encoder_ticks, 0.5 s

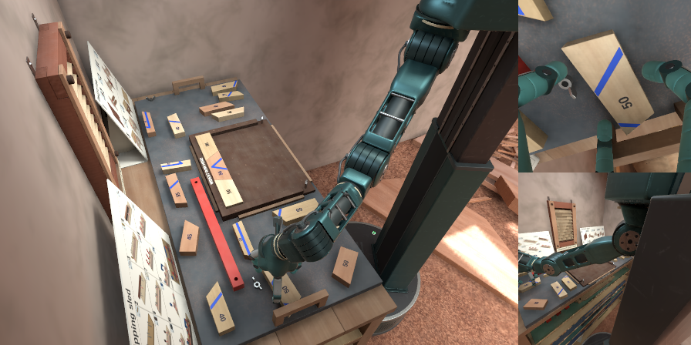R joints -58 53 44 -40 -93 -98, 439 441 65, 0 0 -100, -89 46 0, 84, tips 0 -50 153, 44 25 153, -43 25 153. Torso joints 707. Base. Camera 459 846 872, 4 -69 -72, -100 -7 1
1389,2655,2551,1596,989,929,84,0,-50,153,44,25,153,-43,25,153,707,0,0,2048

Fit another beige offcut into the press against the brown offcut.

1390,2661,2491,1596,1032,964,84,0,-50,153,44,26,153,-44,26,153,707,0,0,2048
